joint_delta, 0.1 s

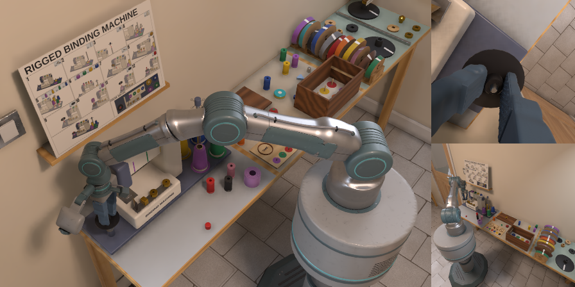R joints -60 65 54 8 59 20, 373 663 118, -8 9 -99, -60 79 12, 21. Torso joints 188. Base. Camera -488 799 1341, 58 -35 -74, -52 -85 0

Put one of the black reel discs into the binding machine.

R500526497502478497491 B500500500
